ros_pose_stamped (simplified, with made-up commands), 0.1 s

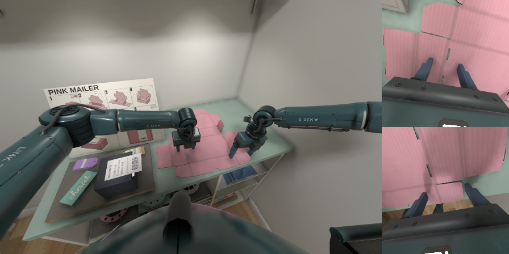R 430 -251 21, -3 14 -99, 17 -97 -15, 90. L 484 -7 16, 18 3 -98, 17 -99 0, 60. Base. Camera 111 -5 493, 73 -5 -68, -7 -100 0
right_pose: {position: {x: 0.4302, y: -0.2511, z: 0.0207}, orientation: {x: -0.993, y: -0.088, z: 0.009, w: 0.072}}
right_gripper: {position: 0.0900}
left_pose: {position: {x: 0.4845, y: -0.0068, z: 0.0163}, orientation: {x: -0.992, y: -0.084, z: -0.093, w: 0.009}}
left_gripper: {position: 0.0596}
base: {forward: 0.0000, left: 0.0000, turn_left: 0.000}

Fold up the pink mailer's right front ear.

right_pose: {position: {x: 0.4290, y: -0.2428, z: 0.0305}, orientation: {x: -0.991, y: -0.088, z: 0.012, w: 0.104}}
left_pose: {position: {x: 0.4844, y: -0.0066, z: 0.0074}, orientation: {x: -0.992, y: -0.085, z: -0.091, w: 0.011}}
left_gripper: {position: 0.0598}
base: {forward: -0.0001, left: -0.0002, turn_left: 0.000}
